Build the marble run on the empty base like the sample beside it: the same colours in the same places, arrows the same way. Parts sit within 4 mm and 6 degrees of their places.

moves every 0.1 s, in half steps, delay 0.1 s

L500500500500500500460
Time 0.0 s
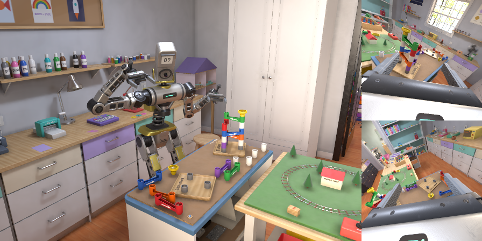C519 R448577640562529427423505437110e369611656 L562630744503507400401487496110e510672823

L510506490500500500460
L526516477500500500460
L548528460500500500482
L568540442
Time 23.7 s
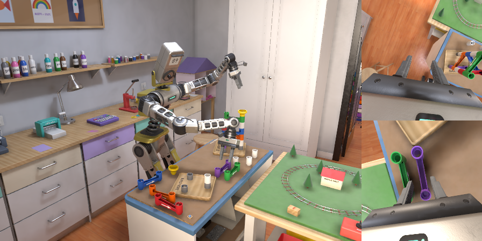C519 R557679605480594472420500560044e496632621 L603605747537593493461509408050e558599801

R478546475500504500500
R483558478
R495552494
R500536500
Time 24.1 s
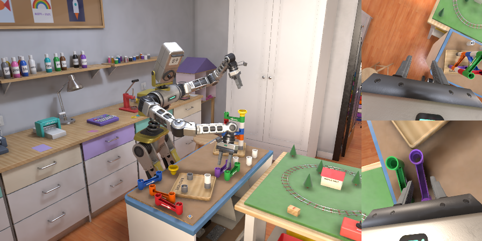C519 R554688601479594473421500561044e494636620 L603605747537593493461509409050e558599801

R500518500
hold
hold
R500500500500500500468
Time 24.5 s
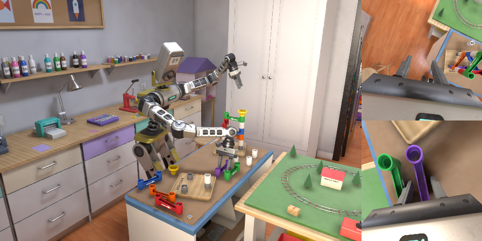C519 R554692601479594473421500561044e494637621 L603605747537593493461509408050e558599801

R500500500
hold
hold
hold
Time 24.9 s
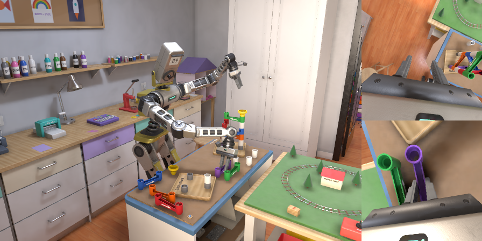C519 R554692601479594473421500561020e494637621 L603605747537593493461509408050e558599801

hold
R497476498500500500490
R491452491501498498500
R474434472504490488500
R454430451506480475500
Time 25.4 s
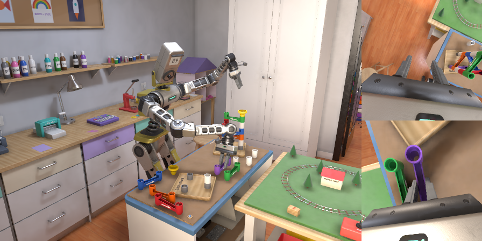C519 R552684599483595473419502558019e489635615 L603605747537593493461509408050e558599801

R436434435506470460500
R426438431504466459500
R410444429497468490500
R403454429490472525500
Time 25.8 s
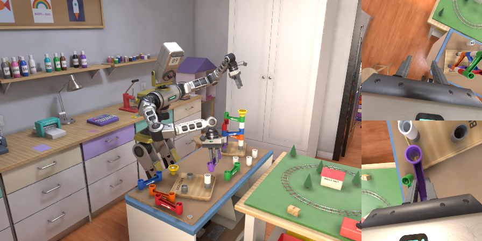C519 R536670585510596474410520539019e460632600 L602605747537593493461509409050e558599801

R409486438488478538500
R422516447490484535500
R450536467495488521500
R478538487497492508500
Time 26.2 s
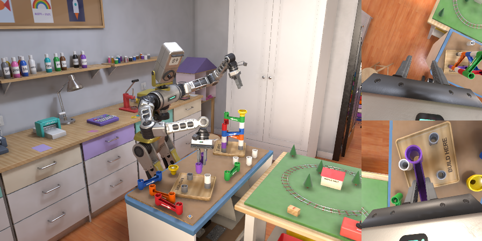C519 R521670574493594468404502527019e454629598 L603605747537593493461509408050e558599801

R493528495498496503500
R498512499
R502504501
hold
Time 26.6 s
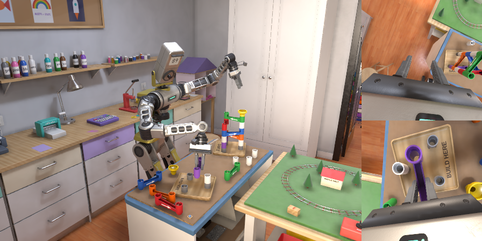C519 R519675573491594467403500524019e452630598 L603605747537593493461509408050e558599801

hold
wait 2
R483500490
R463504479
R441510469
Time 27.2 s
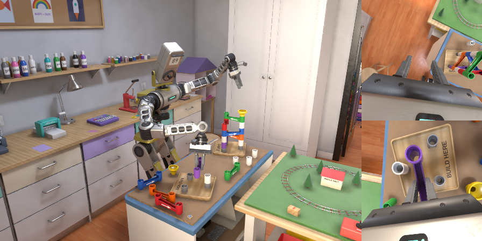C519 R517675572491594467403500524019e449629597 L603605747537593493461509408050e558599801

R432514464
R445522471
R465530480
R484528491
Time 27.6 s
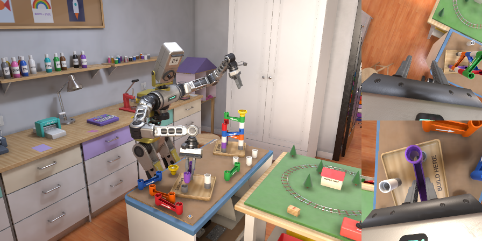C519 R505679566492594467403500524019e438628597 L602605747537593493461509408050e558599801

R493520495
R500516500
R502514501
hold
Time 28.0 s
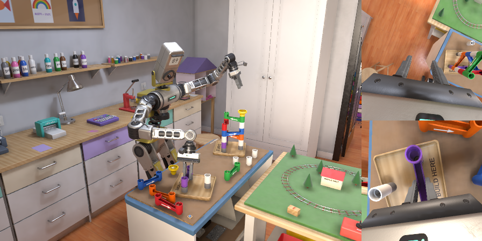C519 R504684565491594467403500524019e438629597 L603605747537593493461509408050e558599801

hold
hold
R500502500500500500519
hold
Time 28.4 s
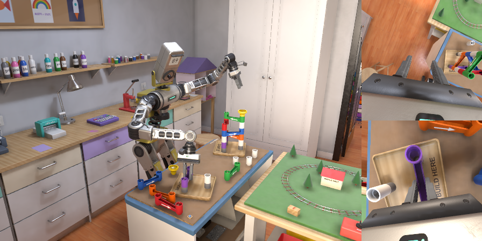C519 R504684565491594467403500524036e438629597 L603605747537593493461509408050e558599801

hold
hold
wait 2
R500478500
R503454502501498498500
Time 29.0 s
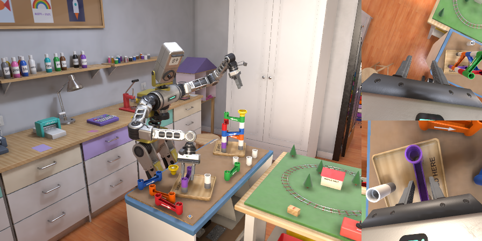C519 R504684565491594467403500524038e438629597 L603605747537593493461509408050e558599801

R519436511501492498500
R539436525504482498500
R573454546506466495500
R595476562509452491516
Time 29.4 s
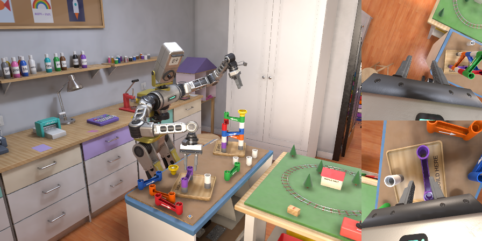C519 R512671570498595469401502511038e442627596 L603605747537593493461509408050e558599801

R609496574508440486500
R610508577504434483500
R606516579501430488500
R602518581496430495500
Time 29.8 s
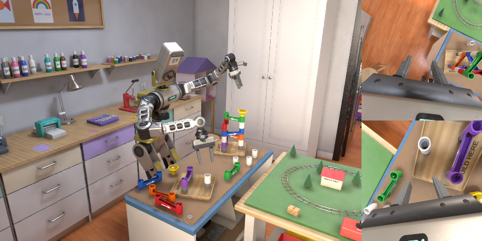C519 R532671584518595475405510471054e450629597 L603605747537593493461509408050e558599801

R597520585493430503500
R593520587490432508500
R590518591488434506500
R588518591489438502500
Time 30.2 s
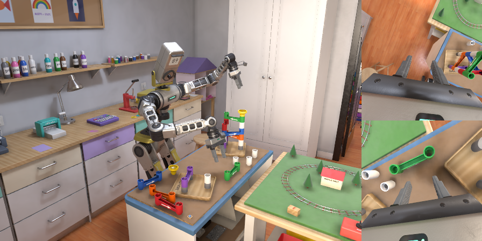C519 R555676605527595482436504423054e470634603 L603605747537593493461509408050e558599801

R581518586492448497500
R571516580493458495500
R552510561495470494500
R534506541496482495500
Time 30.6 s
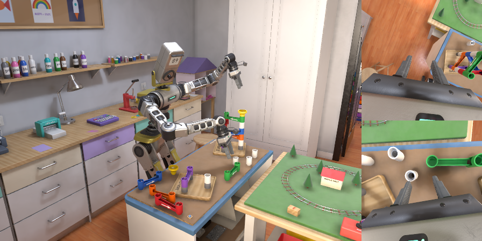C519 R569679620533593487462501408054e480635609 L603605747537593493461509408050e558599801

R518504520498492499500
R509502509
hold
hold
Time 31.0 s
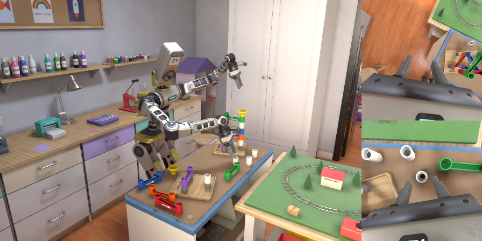C519 R573679625535593488467500406054e484636612 L603605747537593493461509408050e558599801

R498500499
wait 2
R507520497
R515540493
R519550491
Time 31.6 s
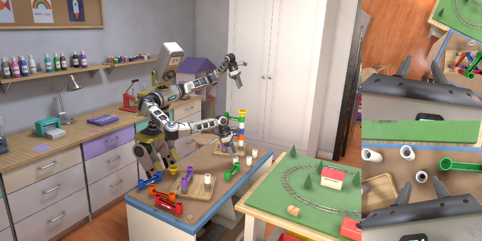C519 R573681624535593487467500406054e484636612 L603605747537593493461509408050e558599801

R517546493
R512532496500500497500
R506516499
R503504500
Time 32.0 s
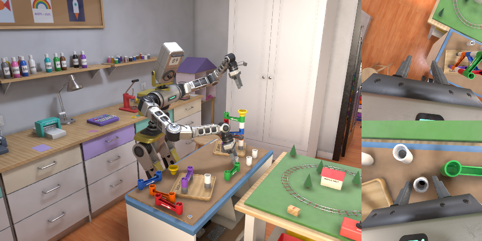C519 R576690623535593488467500406054e486639615 L603605747537593493461509408050e558599801

hold
hold
R500498500500500500470
hold
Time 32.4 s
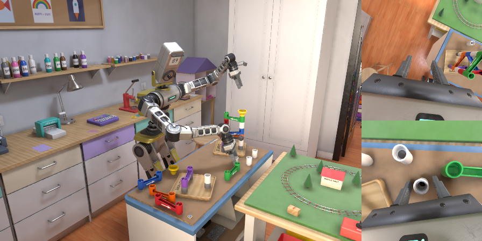C519 R577691623536593487467500406054e486640615 L603605747537593493461509408050e558599801

hold
R500500500
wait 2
R498478499500500500490
R495454494
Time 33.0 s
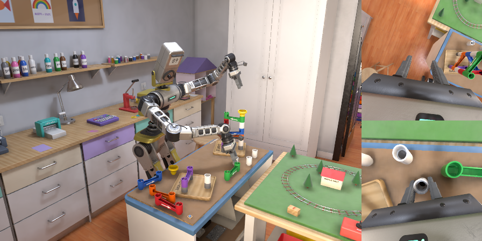C519 R577690623536593487467500406031e486639615 L603605747537593493461509408050e558599801

R483430476502506501500
R463424455500512503500
R444432431500516503500
R428448415502520504500
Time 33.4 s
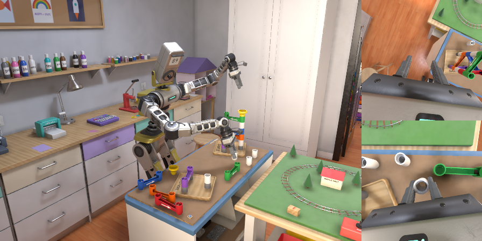C519 R571676616534593486462500408031e481633609 L603605747537593493461509408050e558599801

R419466406502522504500
R415478406500524503500
R411486408500526503500
R409488411500526503500
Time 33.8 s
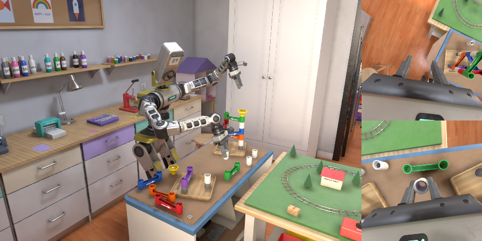C519 R554669596530594481447500415031e465630600 L603605747537593493461509408050e558599801

R407488413499526502500e418480477
R405490413498526499500e413476481
R402490416498524499500
R402490421498522499500
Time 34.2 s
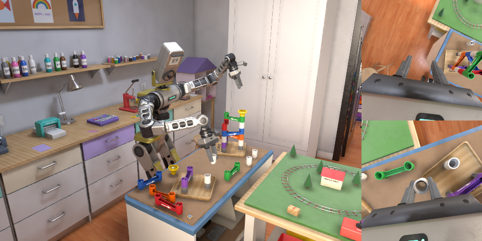C519 R534666578526593475431500427031e446625596 L603605747537593493461509408050e558599801

R405488426497520498500
R413490436498516499500
R433492453498512499500
R456494469
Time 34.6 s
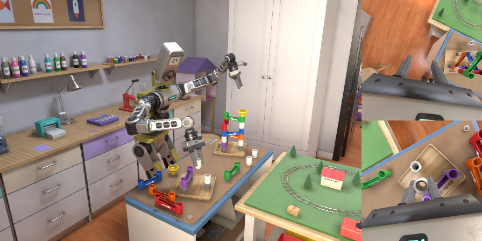C519 R516664564524593471423500436031e434622596 L603605747537593493461509408050e558599801

R477496484500504500500
R490500493
hold
hold
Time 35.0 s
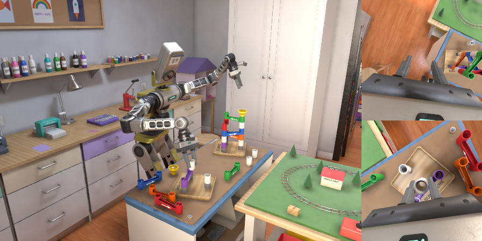C519 R510664560523593470421500439031e429620597 L603605747537593493461509408050e558599801

R500500500
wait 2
R485502482
R469506464
R457518453
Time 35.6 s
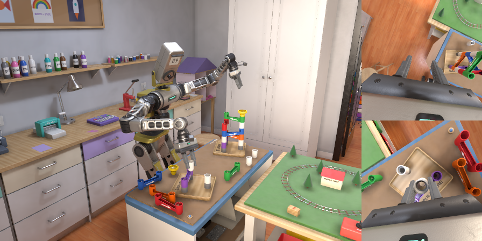C519 R507664556523593470421500439031e427620597 L603605747537593493461509408050e558599801

R457528450
R471532468
R489530488
R500524500
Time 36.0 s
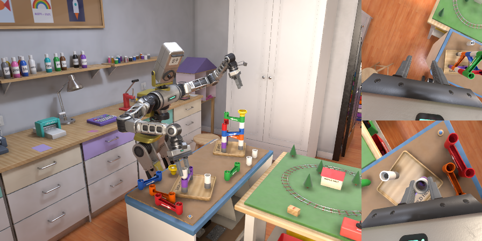C519 R501670549523593470421500439031e424619598 L603605747537593493461509409050e558599801

R502518501
hold
R500504500
hold
